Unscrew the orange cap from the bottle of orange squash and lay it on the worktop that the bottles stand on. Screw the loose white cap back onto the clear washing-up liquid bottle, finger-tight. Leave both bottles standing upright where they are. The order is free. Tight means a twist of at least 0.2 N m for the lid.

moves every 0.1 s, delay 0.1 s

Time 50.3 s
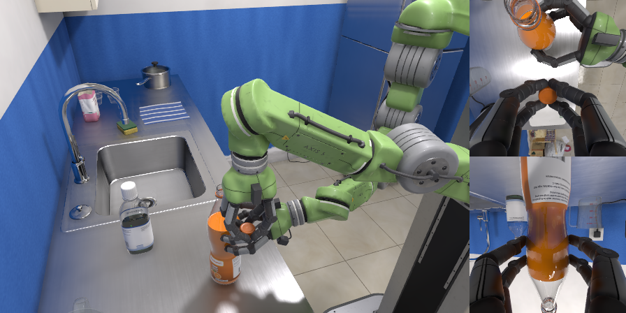C532 R495637392403523489512500401060t519462646i518538646m482539646r482461646e607638455 L507616366500600500597500524000t519507645i518493645m482492645r482508646e580574372

R474495543e498496512 L504554503500508500500
R472496545e496498511 L503555507500507500500
R472498544 L502556509500506500500
R473497543 L501554509500506500500
R475497539 L501554508500506501500
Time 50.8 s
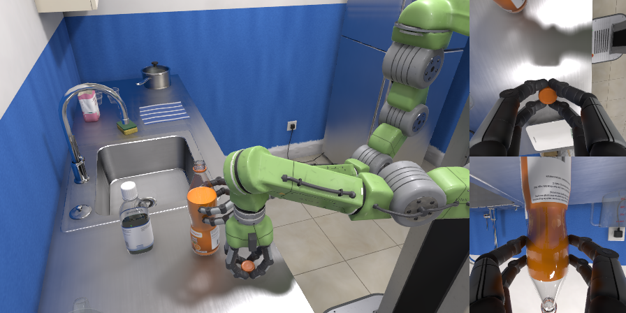C532 R480636414403522488512500401060t519462646i518538646m482539646r482461646e606638461 L508645369501600500599499511000t519507645i518493645m482492645r482508646e583595373

R479498535 L501553508500506501500
R483499528 L502549507500505501500
R487501522 L502543505500503501500
R493505513 L502533502
R499508506 L502523500
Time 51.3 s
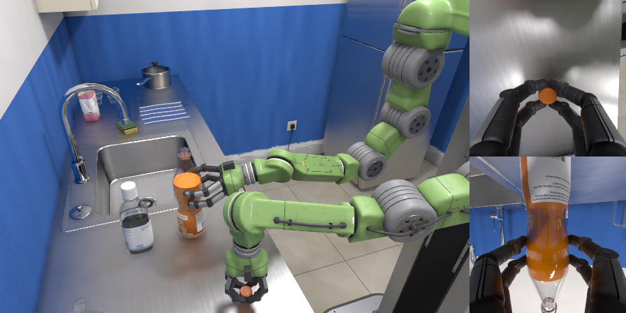C532 R469638430403522489512500401060t519462646i518538646m482539646r482461646e602637464 L507673372501600500600499503000t519507645i518493645m482492645r482508646e585609375

R502507501 L502512499
R502503499 L503505499
R502499499 L503503499
hold
hold
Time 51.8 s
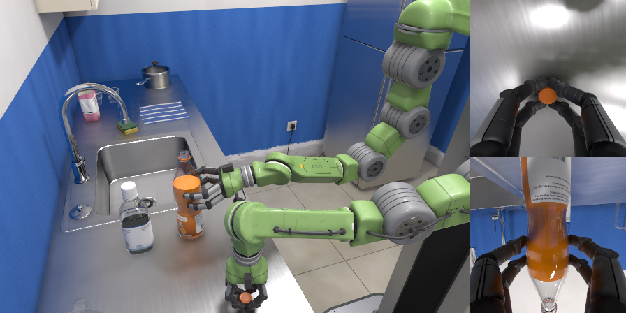C532 R469640431403522489511500401060t519462646i518538646m482539646r482461646e602637464 L507676372500600500600500503000t519507645i518493645m482492645r482508645e585609375

hold
Lt500503500i500496499m500497500r500504499
Lt500505500m500496500
Lt500505500i500496500m500495500
Li500496499r500504499
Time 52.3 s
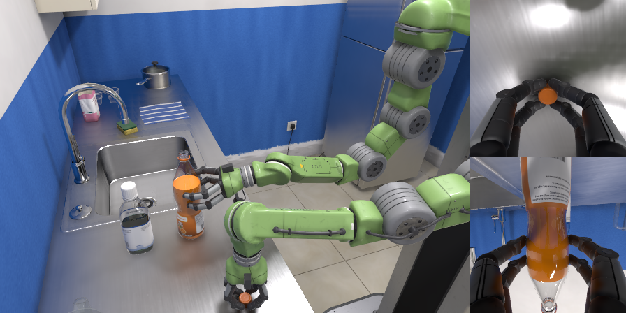C532 R469640431403522489511500401060t519462646i518538646m482539646r482461646e602637464 L507676372500600500600500503003t520509644i518490644m482490644r482511644e585609375

Lt499504501m500496502r500504499
L503501500t498502502i500496499m500498502r500504499
hold
Ri500470493r500532491 Lt500497501i500492502m500502501r500509503
Lt501494500i500491502m500504500r500509502
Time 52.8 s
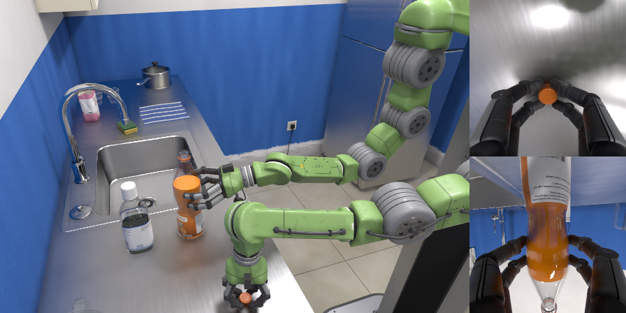C532 R469640431403522489511500401060t519462646i518538646m482539646r482461646e602637464 L507676372500600500600500503010t519510645i518485643m482489645r482517643e585609375

L503502499t502492500i500492502m500504501r500508502
Lt502491498i500495501m500505500
Lm500505499
R501500499t500516498i500477496m500477496r500524495 Lt499498498i500499500m500504499
Rt500505499i500492499m500492499r500509499 L504502499t499501500i500501500m500501500r500499500
